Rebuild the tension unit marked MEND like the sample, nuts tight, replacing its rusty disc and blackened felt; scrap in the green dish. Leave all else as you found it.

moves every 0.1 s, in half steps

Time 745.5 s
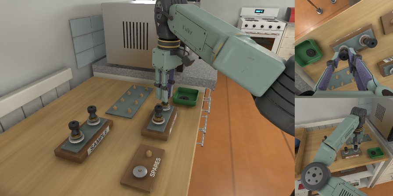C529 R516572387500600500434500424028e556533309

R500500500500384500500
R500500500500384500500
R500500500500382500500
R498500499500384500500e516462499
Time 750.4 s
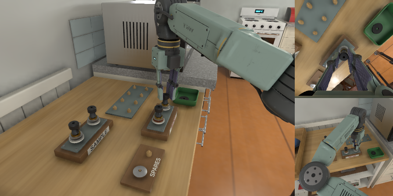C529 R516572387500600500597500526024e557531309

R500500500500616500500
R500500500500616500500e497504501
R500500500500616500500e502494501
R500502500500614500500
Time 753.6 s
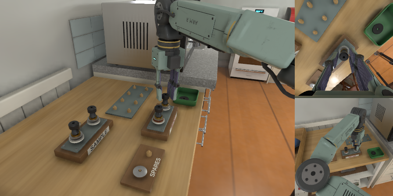C529 R516572387500600500589500546032e561521309

R501498498500382500500
R500500500500384500500e499506497
R500500500500384500500e500500500
R500502500500384500500e500500500
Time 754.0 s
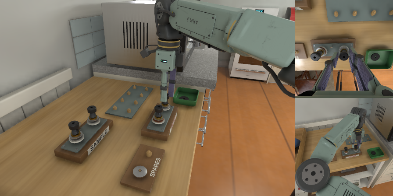C529 R516572387500600500526500596032e561522309

R501500498500384500500e501500498
R500500500500382500500
R500500500500382500500e500502500
R500500500500382500500e500500500
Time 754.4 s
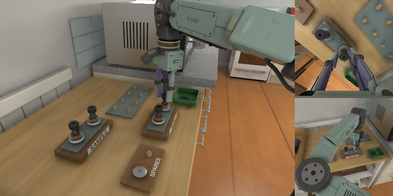C529 R516572387500600500447500585032e561520309

R500500500500386500500e495514497
R500500500500386500500e500498500
R502500501500382500500
R502500501500390500500
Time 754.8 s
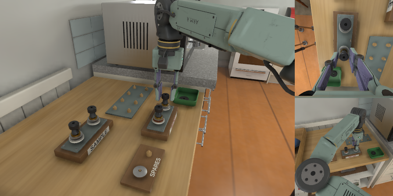C529 R516572387500600500402500519032e562520309

R500500500500430500500
R500500500500470500500
hold
hold
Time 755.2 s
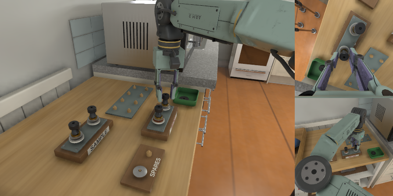C529 R516572387500600500401500487032e563516310

R500500500500508500488
R500500500500522500500
R500500500500558500500e488526496
R500500500500592500500
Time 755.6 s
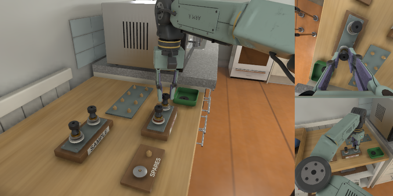C529 R516572387500600500400500498026e562518309

R500500500500612500500
R500500500500616500500
R502500501500614500500
R502500501500616500500
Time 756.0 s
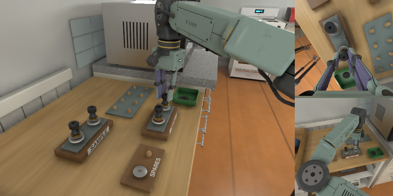C529 R516572387500600500427500568024e559525309

R502500501500616500500e486536502
R500500500500614500500e493520501
R500500500500614500500e497506501
R500500500498616499500
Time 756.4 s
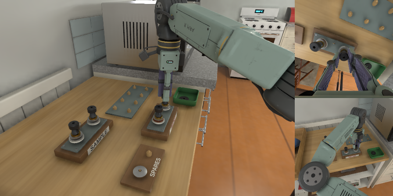C529 R516572387499600500508500600023e558530309

R500500500498616499500e496504503
R500500500500616500500e502494501
R500500500500616500500
R500500500500616500500e503494499
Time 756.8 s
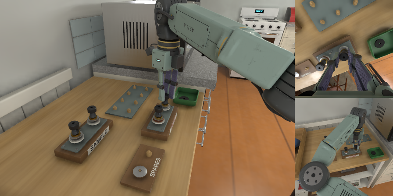C529 R516572387500600500579500562023e557530309

R500500500500614500500
R500500500500612500500e499500502
R500500500500616500500e502494501
R500500500500614500500
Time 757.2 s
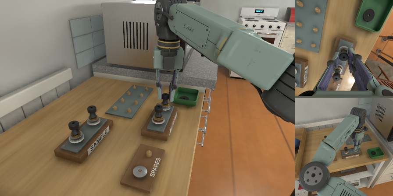C529 R516572387500600500599500486023e558530309

R498500499500616500500e499498502
R498500499500616500500e503494499
R500500500500616500500
R500500500499616502500e496506503
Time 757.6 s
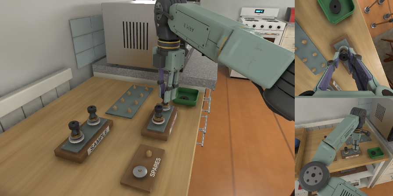C529 R516572387500600500566500425023e557530309

R500500500499614502500e500498500
R499500502500614500500
R499500502500616500500e502492501
R499500502500616500500e502494501
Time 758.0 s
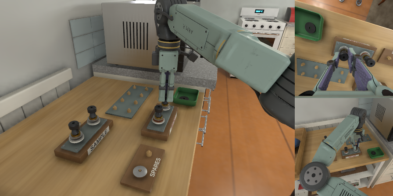C529 R516572387500600500492500400023e557531309

R499500502500618500500
R499500502500610500500
R499500502500570500500
hold
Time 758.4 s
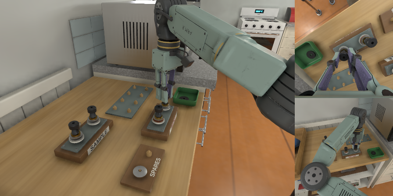C529 R516572387500600499422500437023e556533309

hold
R499500502502500501500
hold
R499500502500492500510
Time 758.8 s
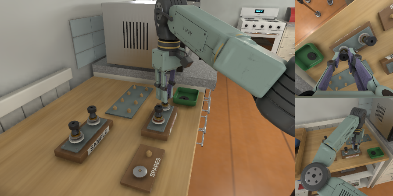C529 R516572387500600500421500438023e556534309

R499500502500454500508
R499500502500414500500
R500500500500392500500
R500500500500386500500
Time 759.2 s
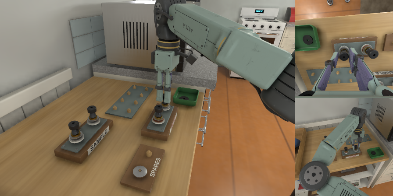C529 R516573387500600500459500409032e557530309

R500500500502384501500e516460499
R500500500500386500500
R500498500500384500500
R500500500500384500500e511474501
